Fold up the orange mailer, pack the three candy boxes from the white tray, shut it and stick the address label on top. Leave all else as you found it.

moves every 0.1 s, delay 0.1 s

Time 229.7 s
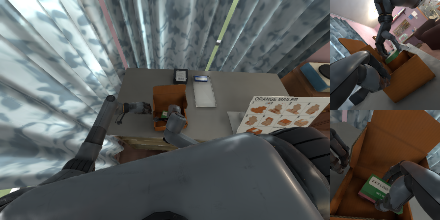C562 R507659319486599508520495598049t517512624i526577625m506577624r485577621e580616236 L473665325561578513422562493000t516459623i524448625m506449625r487449621e423615238 E486562

R499526506
R500529503
R501528501e500500504
R500524501
R500519501
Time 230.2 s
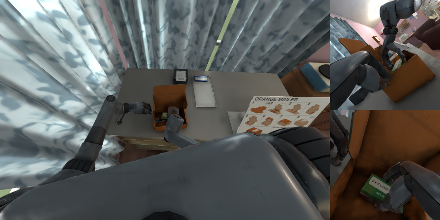C562 R507674322486599508520495598049t517512624i526577625m506577624r485577621e579617238 L473666325561578513422562493000t516459623i524448625m506449625r487449621e423615238 E486562

R500513500
R500507499
R500503499
hold
hold
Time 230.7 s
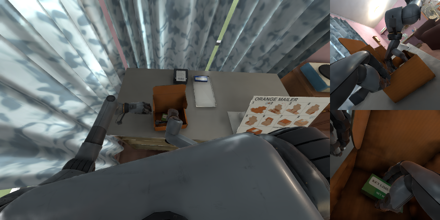C562 R507678322486599508520495598049t517512624i526577625m506577624r485577621e578617238 L473666325561578513422562493000t516459623i524448625m506449625r487449621e423615238 E486562

Rt500512499i500493499m500497500
Rt500504500i500498500m500499500r500499500
Rt500499500i500501500m500501500r500501500
Rt500499500i500501500m500501500r500502500
Rt500498500i500502500m500502500r500502500
Rt500498500i500502500m500502500r500503500
Rt500495500i501507500m500507500r499507500
Rt500493500i501509500m500511500r499510500
Rt500496500m500512500
Rm500507500
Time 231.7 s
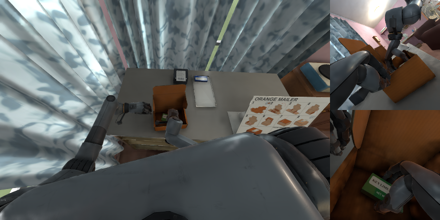C562 R507679322486599508520495598066t516504624i527587625m506587625r484587621e578617238 L473666325561578513422562493000t516459623i524448625m506449625r487449621e423615238 E486562

Ri500501500m500501500
Rm500498500
R500498500 L500498500
R500491500m500498500 L500490500
R501481499 L500480500
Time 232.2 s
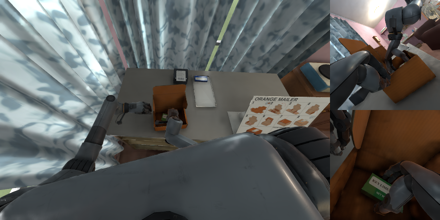C562 R507677322486599508520495598069t516504624i527589625m506590625r484589621e579617238 L474664325561578513422562493000t516459623i524448625m506449625r487449621e423615237 E486562

R501469498 L500468500
R500461497t500501500e504498498 L500459500
R500461494500502500500e502498497 L500454499
R502467490501506500500e499499491 L500455500
R507480483502511501500 L500463500
